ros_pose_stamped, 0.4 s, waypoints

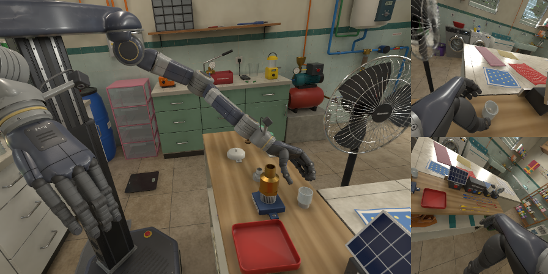R 465 -219 273, 0 0 -100, 100 0 0, 96, tips 15 -12 123, 21 106 124, 4 106 125, -13 107 122, -28 104 102. L 696 274 75, 54 -54 -65, -71 -71 0, 57, tips 15 -11 125, 21 -83 126, 4 -83 125, -12 -84 122, -27 -86 109. Base. Camera 774 -319 501, -53 73 -44, 83 56 -7
right_pose: {position: {x: 0.4651, y: -0.2192, z: 0.2729}, orientation: {x: -0.708, y: -0.706, z: 0.000, w: 0.001}}
right_gripper: {position: 0.0960}
right_thumb: {thumb_x: 0.0149, thumb_y: -0.0120, thumb_z: 0.1231}
right_index: {index_x: 0.0211, index_y: 0.1056, index_z: 0.1242}
right_middle: {middle_x: 0.0039, middle_y: 0.1063, middle_z: 0.1253}
right_ring: {ring_x: -0.0125, ring_y: 0.1067, ring_z: 0.1216}
right_little: {little_x: -0.0281, little_y: 0.1044, little_z: 0.1022}
left_pose: {position: {x: 0.6960, y: 0.2741, z: 0.0751}, orientation: {x: 0.839, y: -0.346, z: 0.387, w: 0.159}}
left_gripper: {position: 0.0573}
left_thumb: {thumb_x: 0.0146, thumb_y: -0.0109, thumb_z: 0.1246}
left_index: {index_x: 0.0210, index_y: -0.0832, index_z: 0.1255}
left_middle: {middle_x: 0.0041, middle_y: -0.0834, middle_z: 0.1254}
left_ring: {ring_x: -0.0124, ring_y: -0.0840, ring_z: 0.1217}
left_little: {little_x: -0.0275, little_y: -0.0862, little_z: 0.1090}
base: {forward: 0.0000, left: 0.0000, turn_left: 0.000}

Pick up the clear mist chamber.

right_pose: {position: {x: 0.4654, y: -0.2193, z: 0.2727}, orientation: {x: -0.708, y: -0.706, z: 0.000, w: 0.001}}
left_pose: {position: {x: 0.7183, y: 0.2477, z: 0.0462}, orientation: {x: 0.838, y: -0.345, z: 0.389, w: 0.163}}
left_gripper: {position: 0.0572}
left_thumb: {thumb_x: 0.0146, thumb_y: -0.0106, thumb_z: 0.1246}
left_index: {index_x: 0.0210, index_y: -0.0834, index_z: 0.1255}
left_middle: {middle_x: 0.0041, middle_y: -0.0830, middle_z: 0.1254}
left_ring: {ring_x: -0.0125, ring_y: -0.0835, ring_z: 0.1217}
